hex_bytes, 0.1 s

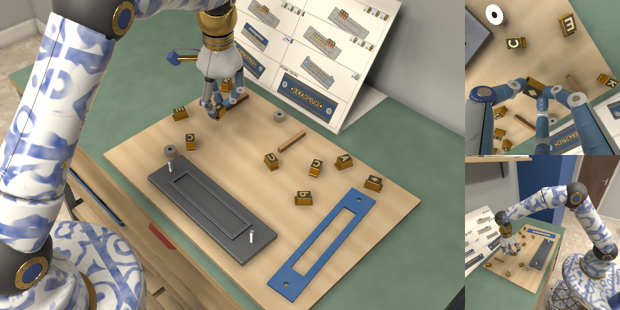R -41 687 817, 0 100 1, 49 -1 87, 17, tips 0 -34 147, 6 4 146, -7 4 146. Base. Camera 778, -2 72 69, 100 2 0

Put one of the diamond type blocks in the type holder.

7AD6747F77F68008ADFC3800800800800800800800800800800800800
